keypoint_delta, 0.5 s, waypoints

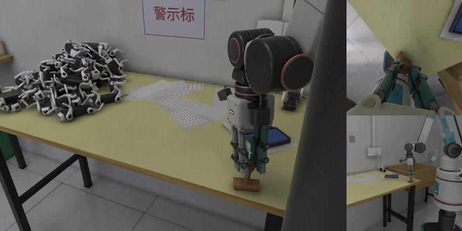R 156 414 533, 4 99 -13, 95 0 30, 28. Camera 487, -2 48 88, 100 3 0

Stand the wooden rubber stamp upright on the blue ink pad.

R509475518512500501492500499
